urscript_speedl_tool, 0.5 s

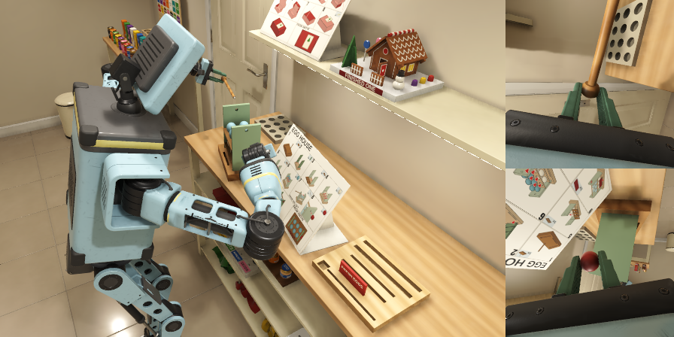R 44 779 1176, 12 53 84, -91 40 -12, 27. L -138 726 1777, 88 41 25, -40 91 -10, 24. Base. Camera 999, 1 58 81, 100 -1 0

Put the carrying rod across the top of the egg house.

speedl(in_tool([-0.018, 0.015, 0.027, -0.21, 0.03, 1.16]), a=5) # right
rq_move(251) # right
speedl(in_tool([-0.001, 0.000, 0.000, 0.00, 0.00, 0.00]), a=5) # left
rq_move(255) # left
set_base([0.000, 0.000, 0.000])
